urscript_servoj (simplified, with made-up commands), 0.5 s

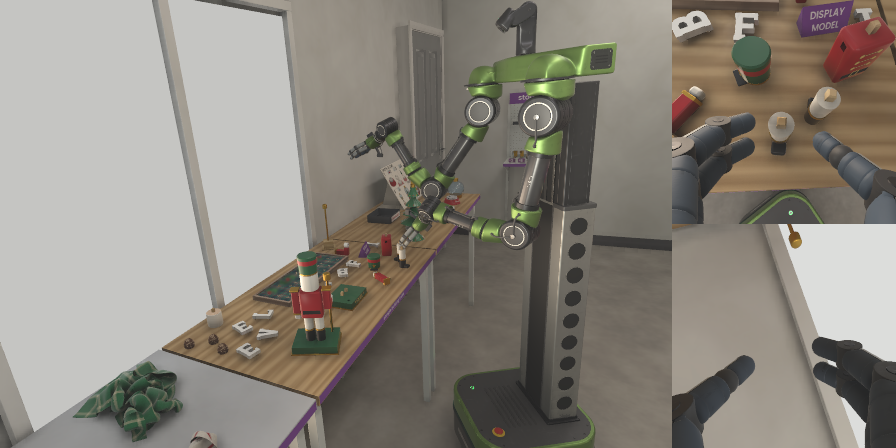R joints 34 26 123 -31 -96 -83, 560 -588 1307, 79 -35 -51, 51 84 22, 48, tips 0 -33 145, 12 31 146, -12 32 146. L joints -50 3 99 37 -64 81, 404 -228 973, 48 -39 -79, -64 -77 -1, 48, tips 0 33 145, 12 -32 147, -12 -32 147. Torso joints 741. Base. Camera 790 1430 1597, -5 -95 -30, -99 8 -9
right: servoj([0.5973, 0.4553, 2.1466, -0.5344, -1.6720, -1.4486])
right: rq_move(158)
right: set_thumb([0.000, -0.033, 0.145])
right: set_index([0.012, 0.031, 0.146])
right: set_middle([-0.012, 0.032, 0.146])
left: servoj([-0.8652, 0.0577, 1.7345, 0.6506, -1.1255, 1.4147])
left: rq_move(158)
left: set_thumb([0.000, 0.033, 0.145])
left: set_index([0.012, -0.032, 0.147])
left: set_middle([-0.012, -0.032, 0.147])
set_torso([0.741])
set_base([0.000, 0.000, 0.0000])

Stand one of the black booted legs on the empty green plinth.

right: servoj([0.6029, 0.3471, 2.1718, -0.6973, -1.8621, -1.7186])
right: set_index([0.012, 0.032, 0.147])
right: set_middle([-0.012, 0.032, 0.147])
left: servoj([-0.8648, 0.0585, 1.7334, 0.6508, -1.1254, 1.4142])
